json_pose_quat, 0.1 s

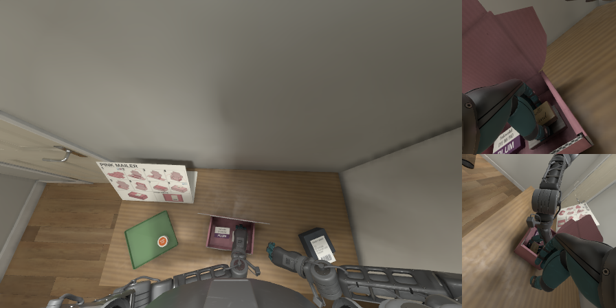R 60 -203 174, 12 -10 -99, 19 98 -8, 25, tips 15 27 124, 20 67 125, 4 67 125, -13 68 122. L 109 -56 34, 0 0 -100, -99 13 0, 36, tips 15 -19 125, 21 -70 125, 4 -70 125, -12 -69 122. Base. Head 0 69. Camera 216 0 951, 36 0 -93, 0 -100 0
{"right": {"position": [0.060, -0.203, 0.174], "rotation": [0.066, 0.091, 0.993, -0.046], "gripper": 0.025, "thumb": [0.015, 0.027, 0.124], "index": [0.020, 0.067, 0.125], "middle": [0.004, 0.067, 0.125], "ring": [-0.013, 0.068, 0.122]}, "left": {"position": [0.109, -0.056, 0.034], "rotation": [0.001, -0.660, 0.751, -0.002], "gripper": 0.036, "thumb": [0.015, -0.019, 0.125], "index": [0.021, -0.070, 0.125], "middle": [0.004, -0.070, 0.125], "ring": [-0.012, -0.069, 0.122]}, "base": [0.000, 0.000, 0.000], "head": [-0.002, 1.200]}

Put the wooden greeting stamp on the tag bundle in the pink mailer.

{"right": {"index": [0.020, 0.066, 0.125]}, "left": {"position": [0.108, -0.057, 0.033], "gripper": 0.042, "thumb": [0.015, -0.015, 0.125], "index": [0.021, -0.074, 0.125], "middle": [0.004, -0.074, 0.125], "ring": [-0.012, -0.073, 0.122]}, "head": [-0.001, 1.200]}
